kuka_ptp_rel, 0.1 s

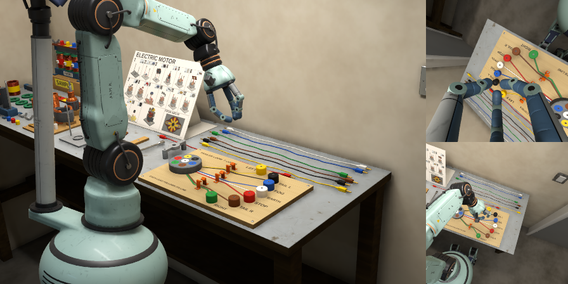R joints 10 -13 119 -29 67 -80, 288 -172 250, -6 -47 -88, 13 87 -47, 15, tips 0 -18 145, 12 7 145, -13 7 145. Torso joints 241. Base. Camera -948 -982 782, 75 54 -38, 57 -82 -5

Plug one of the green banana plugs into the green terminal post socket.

PTP_REL {A1 0.12, A2 0.00, A3 0.01, A4 0.04, A5 -0.06, A6 -0.11}
GRIP(23.1)
SET_base({forward -0.4, left -3.2, turn_left -0.07})
